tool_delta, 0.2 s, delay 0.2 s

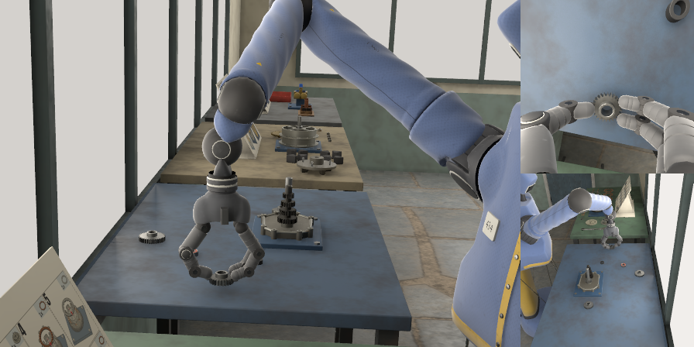R -58 540 1433, 2 100 -1, 99 -2 16, 34, tips 0 -30 159, 15 26 161, -15 26 161. Base. Camera 567, 1 22 97, 100 -3 0

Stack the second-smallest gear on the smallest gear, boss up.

R549529454500500499485t500510496i500492497m500492497 B500500500
